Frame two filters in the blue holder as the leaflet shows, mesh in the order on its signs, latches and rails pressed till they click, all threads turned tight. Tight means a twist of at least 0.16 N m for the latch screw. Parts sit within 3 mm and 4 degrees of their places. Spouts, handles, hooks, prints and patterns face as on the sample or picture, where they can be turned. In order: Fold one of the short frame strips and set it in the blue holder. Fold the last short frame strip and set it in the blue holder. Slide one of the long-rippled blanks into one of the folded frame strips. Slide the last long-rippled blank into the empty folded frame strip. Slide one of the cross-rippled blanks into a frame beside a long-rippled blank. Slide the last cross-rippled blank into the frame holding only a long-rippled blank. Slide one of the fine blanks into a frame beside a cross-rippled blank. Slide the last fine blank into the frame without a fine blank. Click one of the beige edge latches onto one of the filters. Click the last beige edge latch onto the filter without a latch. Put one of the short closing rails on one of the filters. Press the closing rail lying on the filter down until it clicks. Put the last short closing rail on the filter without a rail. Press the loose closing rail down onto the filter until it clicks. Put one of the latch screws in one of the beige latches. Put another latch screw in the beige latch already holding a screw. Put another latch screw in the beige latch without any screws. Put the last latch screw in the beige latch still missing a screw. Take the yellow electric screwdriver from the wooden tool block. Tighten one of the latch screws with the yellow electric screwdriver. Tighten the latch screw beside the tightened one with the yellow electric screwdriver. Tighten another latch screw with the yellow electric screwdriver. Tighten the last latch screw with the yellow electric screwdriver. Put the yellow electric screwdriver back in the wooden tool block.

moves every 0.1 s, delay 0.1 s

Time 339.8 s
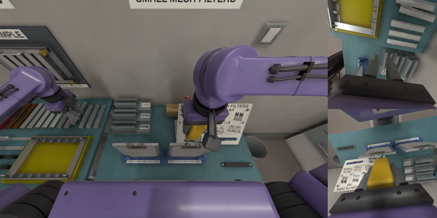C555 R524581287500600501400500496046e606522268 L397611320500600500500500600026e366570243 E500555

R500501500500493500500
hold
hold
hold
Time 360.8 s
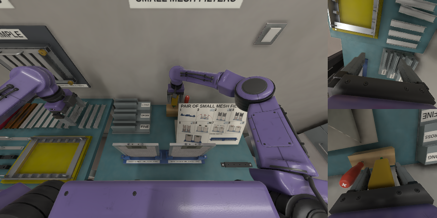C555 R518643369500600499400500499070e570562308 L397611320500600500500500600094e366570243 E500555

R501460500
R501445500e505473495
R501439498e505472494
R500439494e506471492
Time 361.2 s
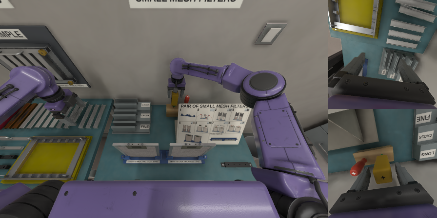C555 R519627369500600500400500499070e572554307 L397611320500600500500500600094e366570243 E500555

R500441488500500500524e509470490
R500442482e512468487
R500446478e512469486
R500462482
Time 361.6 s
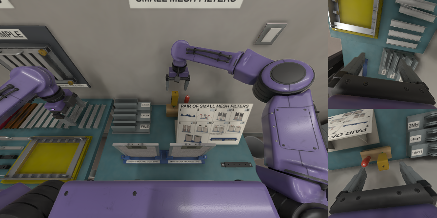C555 R519610365500600500400500499094e574546304 L397611320500600500500500600094e366570243 E500555

hold
hold
hold
hold
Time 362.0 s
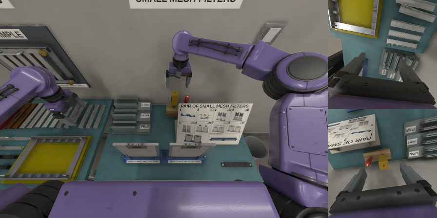C555 R518603361500600500400500499094e576540301 L397611320500600500500500600094e366570243 E500555

hold
R500499499
hold
L501499499
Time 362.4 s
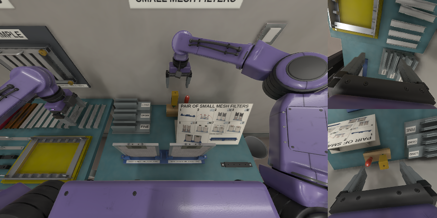C555 R518603361500600500400500499094e576540301 L397611320500600500500500600094e366570243 E500555

hold
hold
hold
hold
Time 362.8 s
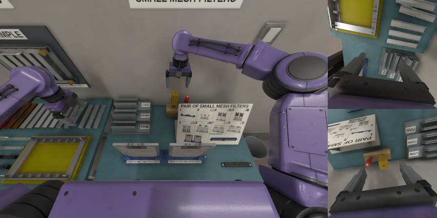C555 R518603361500600500400500499094e576540301 L397610320500600500500500600094e366570243 E500555

L500500500
hold
hold
hold
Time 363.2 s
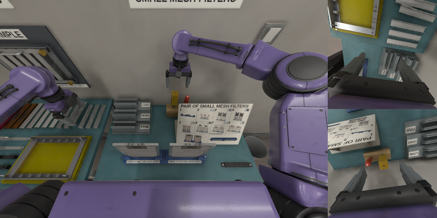C555 R518603361500600500400500499094e576540301 L397611320500600500500500600094e366570243 E500555

hold
hold
hold
hold
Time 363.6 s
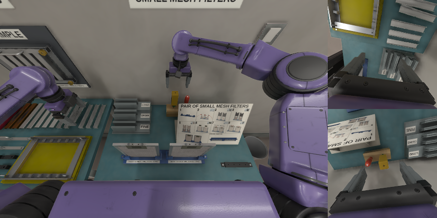C555 R518603361500600500400500499094e576540301 L397611320500600500500500600094e366570243 E500555

done
